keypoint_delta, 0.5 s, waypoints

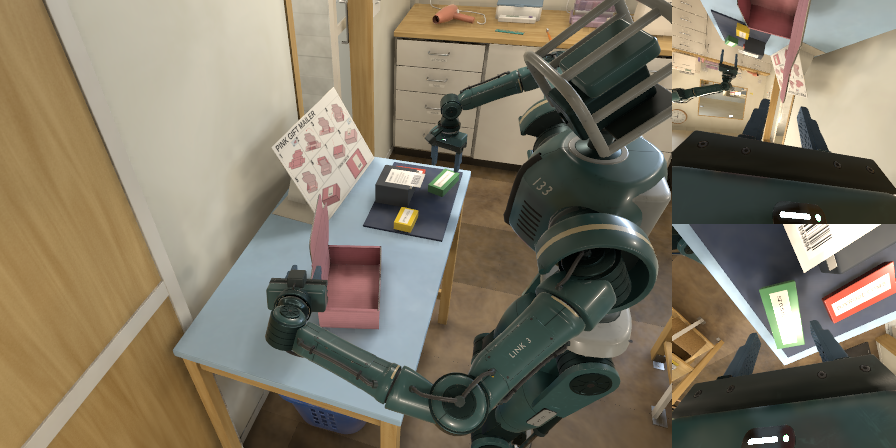R 304 922 1350, 1 100 -1, -79 1 61, 70. L -107 742 717, 9 33 94, -100 -1 10, 40. Base. Camera 1019, -4 65 76, 100 6 0

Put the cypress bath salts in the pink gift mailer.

R500569500479500517521500487 L500500500 B500500500
